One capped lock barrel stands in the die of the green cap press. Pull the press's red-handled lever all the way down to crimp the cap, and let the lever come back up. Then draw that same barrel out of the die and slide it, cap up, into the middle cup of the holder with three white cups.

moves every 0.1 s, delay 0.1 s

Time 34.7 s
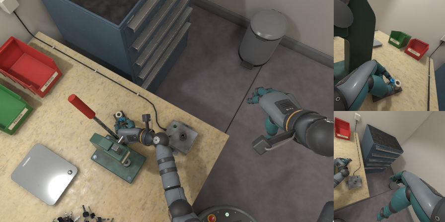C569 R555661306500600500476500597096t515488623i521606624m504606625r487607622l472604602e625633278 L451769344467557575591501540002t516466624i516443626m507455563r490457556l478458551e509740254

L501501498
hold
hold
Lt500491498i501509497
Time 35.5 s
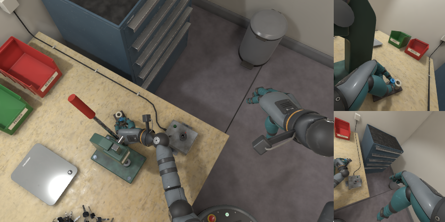C569 R555661306500600500476500597096t515488623i521606624m504606625r487607622l472604602e625633278 L451769344467557575592501540002t516466624i517444625m507455563r490457556l478458551e509741254

L500500499
hold
L500500499
hold
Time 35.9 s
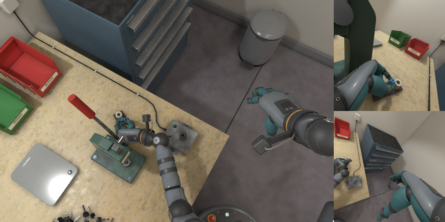C569 R554661306500600500476500597096t515488623i521606624m504606625r487607622l472604602e625633278 L451770344467557575592500540002t516466624i516444625m507455563r490457556l478458551e509741254

hold
L501499499
L501500499
L502500499
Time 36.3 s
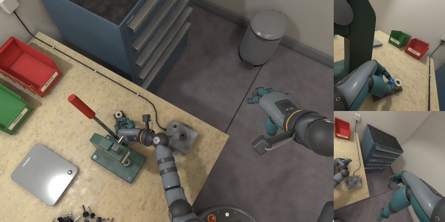C569 R555661306500600500476500597096t515488623i521606624m504606625r487607622l472604602e625633278 L451770344467557575592501540002t516466624i516444625m507455563r490457556l478458551e509740254

hold
L501500498
hold
L500500499
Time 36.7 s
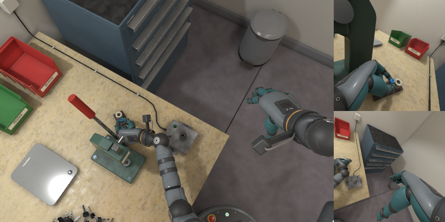C569 R554661306500600500476500597096t515488623i521606624m504606625r487607622l472604602e625633278 L451771344467557575592501540002t515466624i516444625m507455563r490457556l478458551e509741254

hold
L501499499
hold
hold
L501500499t501490497i501509497
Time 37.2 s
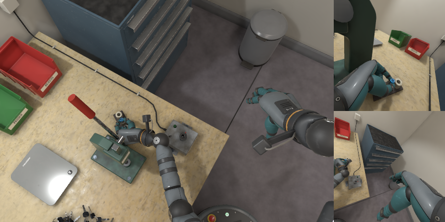C569 R555661306500600500476500597096t515488623i521606624m504606625r487607622l472604602e625633278 L451771344467557575592501540002t515466624i516444625m507455563r490457556l478458551e509740254

Lt501491497i501508497
L501500499t501492498i501507498
hold
L501500499t500493498i501507498
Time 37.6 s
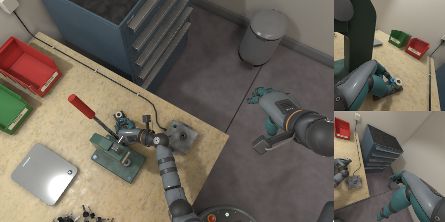C569 R555661306500600500476500597096t515488623i521606624m504606625r487607622l472604602e625633278 L451771344467557575591501540002t516466624i516443625m507455563r490457556l478458551e509740254

hold
Lr500500501l500500501
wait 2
Lt500497499i501503499
Lt500501500i500501500r500500499l500500499
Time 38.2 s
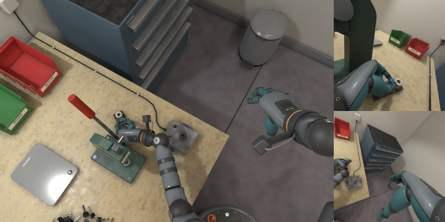C569 R555661306500600500476500597096t515488623i521606624m504606625r487607622l472604602e625633278 L451771344467557575592501540002t516466624i516443626m507455563r490457557l478458552e509740254

Li500499500
Lt500502500i500498500
Lt500502500i500498500
Lt500503500i499497500
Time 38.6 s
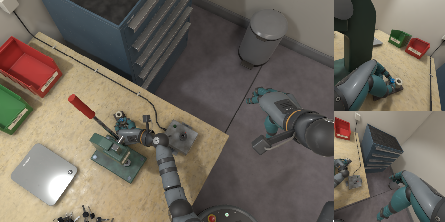C569 R554661306500600500476500597096t515488623i521606624m504606625r487607622l472604602e625633278 L451772344467557575591501540006t516468624i516441626m507455563r490458556l477458551e509740254

Lt499508500i499491500m500502503r500501502l500500502
Lt499513500i499486500m500502505r500502506l501502505
Lt499510500m500501507r500501505l502503505
Lt500505500l501501504
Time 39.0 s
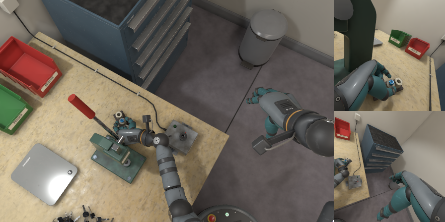C569 R554661306500600500476500597096t515488623i521606624m504606625r487607622l472604602e625633278 L451771344467557575592501540022t515480624i515428626m507457568r490459561l478460555e509740254

Lt500501500m500499506r500500502l500500503
Lr500500502l500500503
Lr500500502
Lr500500502
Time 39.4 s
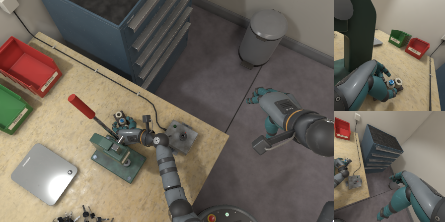C569 R554661306500600500476500597096t515488623i521606624m504606625r487607622l472604602e625633278 L451771344467557575592501540025t515481624i515426626m507456574r490459563l478461559e509740254

L502497498r500500502l501500501
L503493495
L504489492r500500502
L504484490r500501501
L505479488
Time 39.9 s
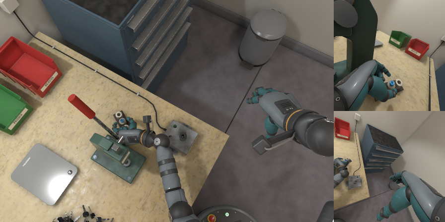C569 R554661306500600500476500597096t515488623i521606624m504606625r487607622l472604602e625633278 L452769342467557575592501540025t515481624i515426626m507456574r490459565l479461560e509742252

L507475485e497506488
L509471483
L509469482
L508471483
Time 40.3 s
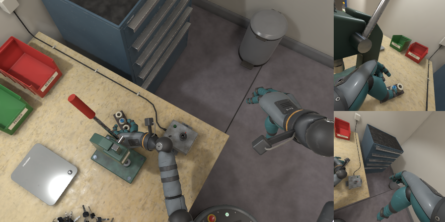C569 R554661306500600500476500597096t515488623i521606624m504606625r487607622l472604602e625633278 L454758336467557575592501540025t515481624i515426626m507456574r490460566l479461560e509745246

L507476486
L504474490
hold
R505498495 L503497497500500501500t500499500i500501500
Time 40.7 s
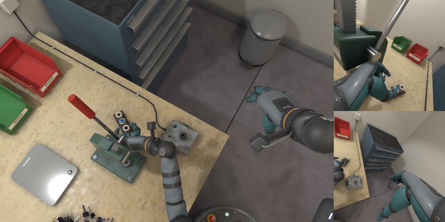C569 R554661307500600500476501597096t515488623i521606624m504606625r487607622l472604602e626633278 L457754331468557575592498540025t515481624i515426626m507456574r490460566l479461560e510748242

hold
L502498497496500499500
Lm499500500
R498502502
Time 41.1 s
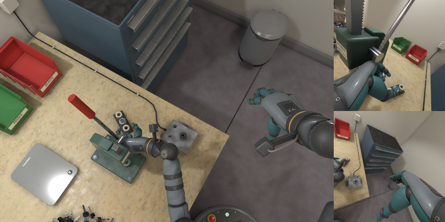C569 R555660305500600500476500597096t515488623i521606624m504606625r487607622l472604602e626633278 L458753331468556576592498540024t515480624i515426626m507456574r490460566l479461560e510748241

L499500500
hold
L501500500m500500501
L504500502
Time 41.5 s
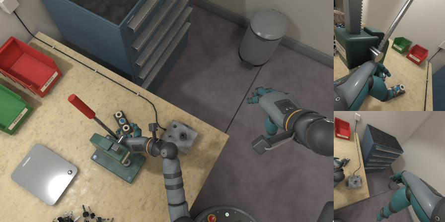C569 R554661306500600500476500597096t515488623i521606624m504606625r487607622l472604602e625633278 L458753331467556576591499541024t515480624i515427626m506456574r490460566l479461560e510748242

L508501506
L514501509e499497508
L519500511e496496509
L522495510e499495510
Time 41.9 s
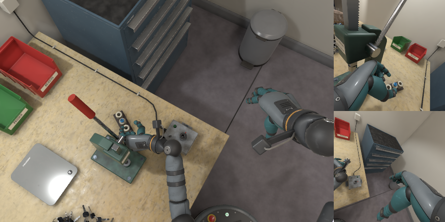C569 R554661306500600500476500597096t515488623i521606624m504606625r487607622l472604602e625633278 L462753334467557575591499540024t515480624i515427626m506456575r490460566l479461560e511747244

L525489508e499493511
L526485507e499493512
L523485506e497493512
L519488505e499493511
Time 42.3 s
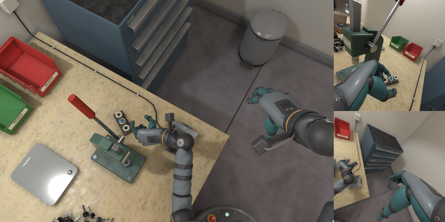C569 R555661306500600500476500597096t515488623i521606624m504606625r487607622l472604602e625633278 L474748338467557575591499540024t515480624i515427626m506456575r490460566l479461560e510744249

L514490504e499494508
L509494502e499496505
hold
hold
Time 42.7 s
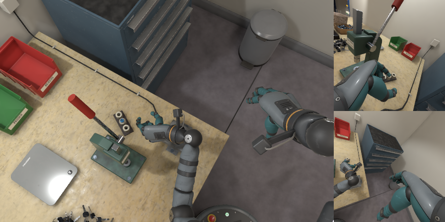C569 R555661306500600500476500597096t515488623i521606624m504606625r487607622l472604602e625633278 L478746339468557575591499540024t515480624i515427626m506456575r490460566l479461560e509742251

hold
hold
hold
hold
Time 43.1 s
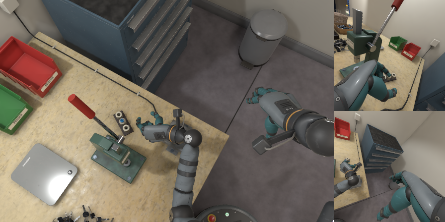C569 R555661306500600500476500597096t515488623i521606624m504606625r487607622l472604602e625633278 L478746339468557575592499540024t515480624i515427626m506456575r490460566l479461560e509742251

hold
hold
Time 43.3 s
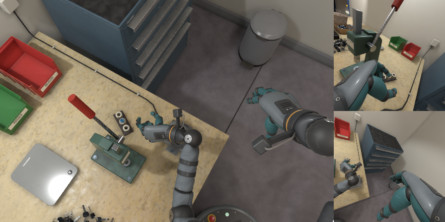C569 R555661306500600500476500597096t515488623i521606624m504606625r487607622l472604602e625633278 L478746339468557575592499540024t515480624i515427626m506456575r490460566l479461560e509742251

hold
hold
hold
hold
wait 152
done
